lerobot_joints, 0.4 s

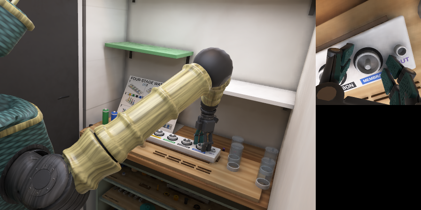R joints 133 30 16 84 -39 -57 57, 842 -405 889, 0 0 -100, -70 -71 -1, 67. Torso joints 522. Base. Camera -314 -626 1479, 87 36 -33, 41 -91 9
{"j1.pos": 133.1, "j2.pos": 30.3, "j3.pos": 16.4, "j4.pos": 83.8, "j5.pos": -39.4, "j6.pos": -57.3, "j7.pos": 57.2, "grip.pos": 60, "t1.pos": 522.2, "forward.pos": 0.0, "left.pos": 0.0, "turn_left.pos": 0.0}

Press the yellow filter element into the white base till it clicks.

{"j1.pos": 133.7, "j2.pos": 30.3, "j3.pos": 16.3, "j4.pos": 83.9, "j5.pos": -39.2, "j6.pos": -57.6, "j7.pos": 57.2, "grip.pos": 56, "t1.pos": 522.3, "forward.pos": 0.0, "left.pos": 0.0, "turn_left.pos": 0.0}
